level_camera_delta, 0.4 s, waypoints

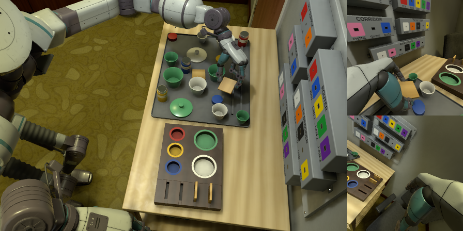R -135 739 146, 0 100 0, 99 0 -12, 119, tips 21 -14 152, 30 130 154, 6 130 155. L 220 949 773, -14 88 -45, -82 16 55, 34, tips 21 -20 153, 21 -94 155, 9 -55 79. Base. Camera 1060, 0 84 54, 100 1 0

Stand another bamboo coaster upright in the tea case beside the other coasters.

R500500500500500500500 L441500365519534479484t501480497i502519497m500500500 B500500500
